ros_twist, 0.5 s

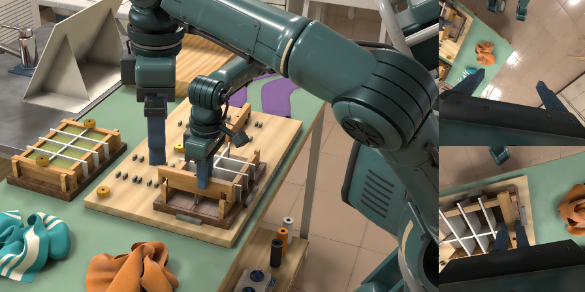R 389 -247 116, 1 0 -100, 42 91 0, 15. L 469 117 447, 0 0 -100, 0 100 0, 110. Base. Camera 438 844 867, -6 -85 -52, -100 5 3

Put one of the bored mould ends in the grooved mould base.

right_twist: {linear: {x: 0.000, y: 0.000, z: -0.050}, angular: {x: 0.00, y: 0.00, z: 0.00}}
right_gripper: {position: 0.000}
left_twist: {linear: {x: 0.000, y: 0.000, z: 0.000}, angular: {x: 0.00, y: 0.00, z: 0.00}}
left_gripper: {position: 0.110}
cmd_vel: {linear: {x: 0.000, y: 0.000}, angular: {z: 0.000}}
